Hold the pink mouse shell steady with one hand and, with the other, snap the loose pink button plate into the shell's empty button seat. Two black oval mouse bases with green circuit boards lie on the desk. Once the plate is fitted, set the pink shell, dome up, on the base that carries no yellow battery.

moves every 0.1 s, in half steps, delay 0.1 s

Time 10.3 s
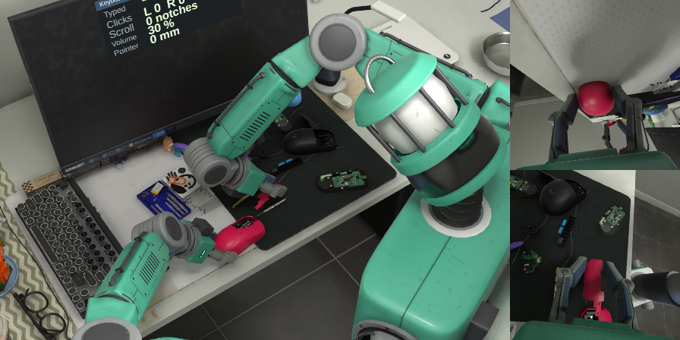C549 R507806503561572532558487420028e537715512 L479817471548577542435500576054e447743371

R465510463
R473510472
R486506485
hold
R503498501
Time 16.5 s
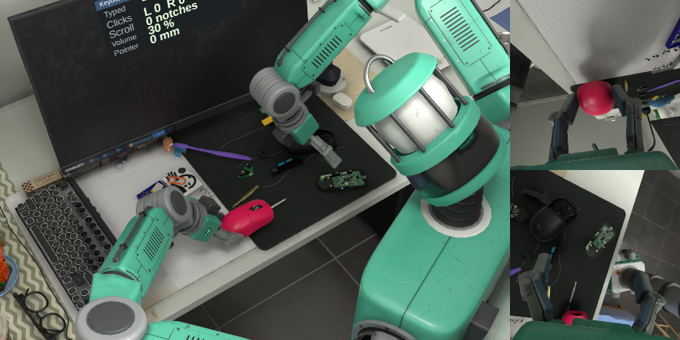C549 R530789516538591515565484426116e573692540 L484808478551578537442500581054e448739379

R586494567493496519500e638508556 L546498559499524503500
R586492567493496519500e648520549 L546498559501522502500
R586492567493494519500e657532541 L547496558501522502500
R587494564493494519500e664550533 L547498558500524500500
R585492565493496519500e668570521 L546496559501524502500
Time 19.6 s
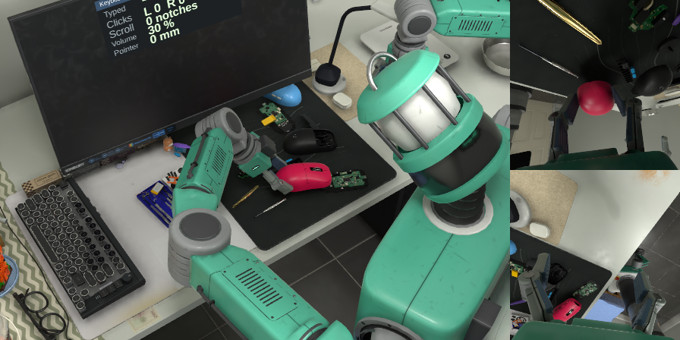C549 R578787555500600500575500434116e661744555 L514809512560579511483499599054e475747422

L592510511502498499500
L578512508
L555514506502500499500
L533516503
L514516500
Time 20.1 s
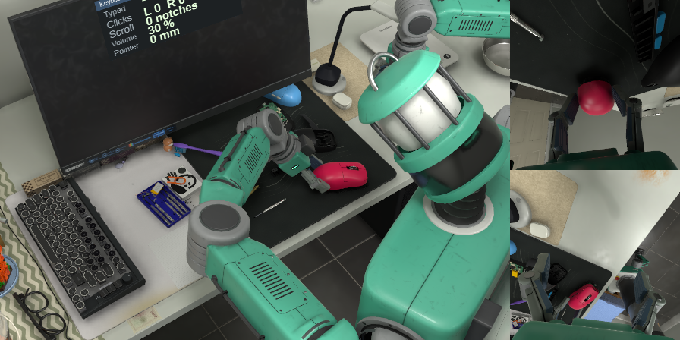C549 R578787555500600500575500434116e661744555 L533813516560579511483499598054e482749428

L503514498
L501508494
hold
hold
hold
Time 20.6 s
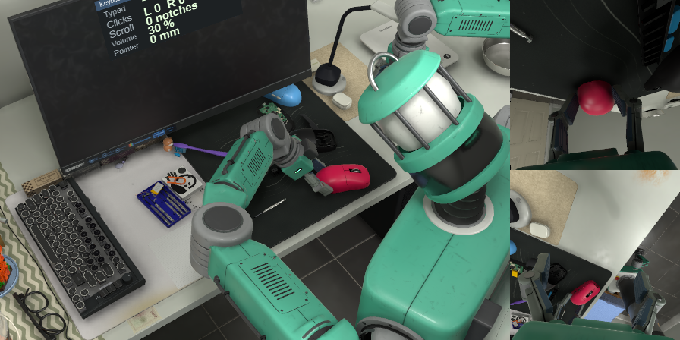C549 R578787555500600500575500434116e661744555 L534815516561579512482498598054e483751428

L501500497498500501521
hold
hold
hold
hold
hold
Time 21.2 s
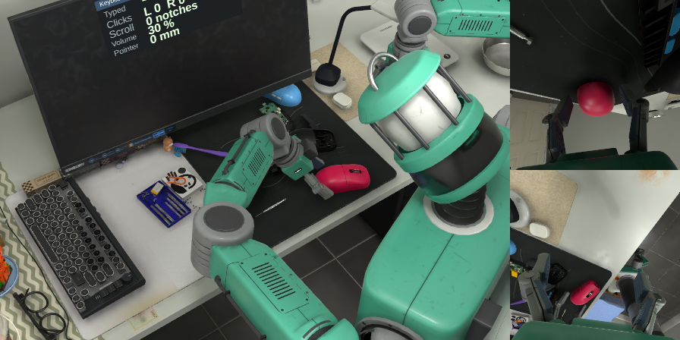C549 R578787555500600500575500434116e661744555 L534816516560579512482499598074e484751429

L500494496
L489480493
L474464492
L460446489
L453436485
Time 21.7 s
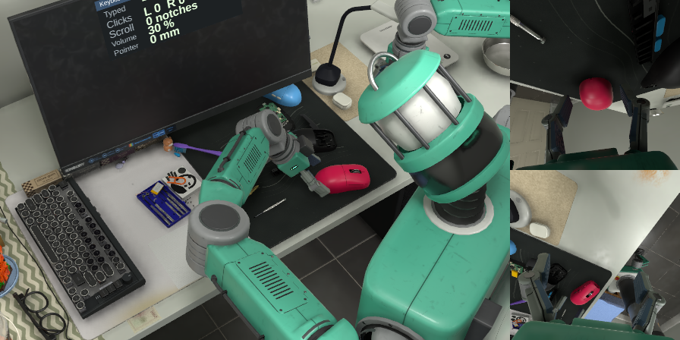C549 R578787555500600500575500434116e661744555 L531812515560579512482499598076e482749428

L452428476e467468478
L455424469
L460426461
L466428460
L473446465
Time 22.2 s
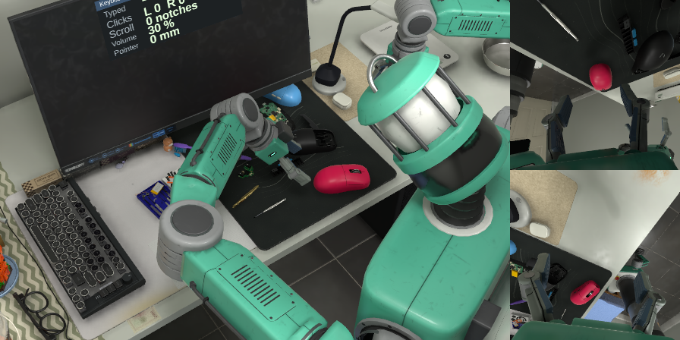C549 R578787555500600500575500434116e661745555 L519794508560579512482499598076e472739420

L482462476
L492482486
L499492494
hold
hold
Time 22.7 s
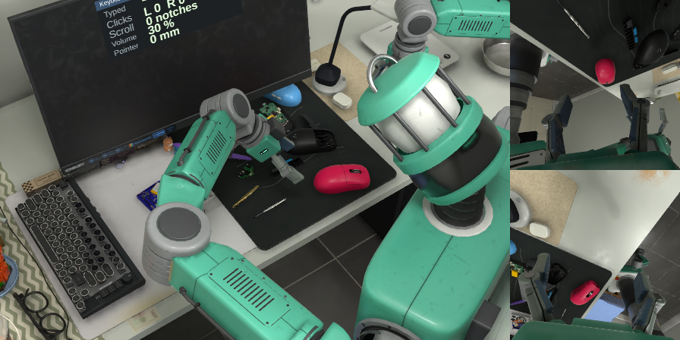C549 R578787555500600500575500434116e661745555 L516788504560579512482499598076e468733414

hold
hold
L501496497
hold
hold
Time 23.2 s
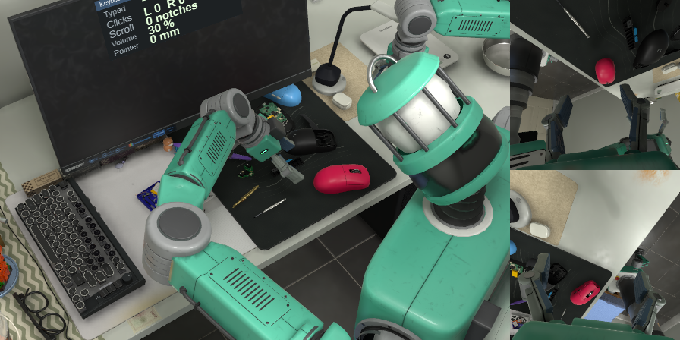C549 R578787555500600500575500434116e661745555 L516788504560579512482499598076e468734415

hold
hold
hold
hold
hold
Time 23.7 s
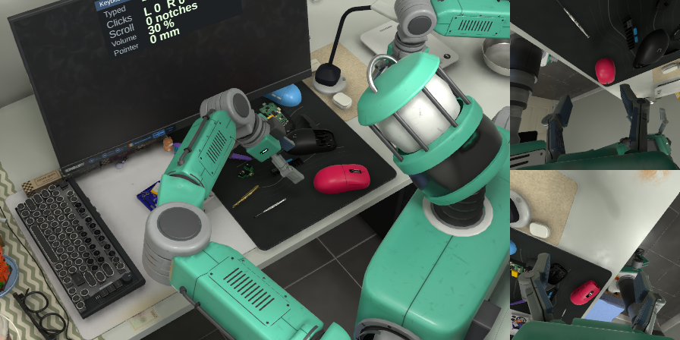C549 R578787555500600500575500434116e661745555 L516788504560579512482499598076e468733415

done
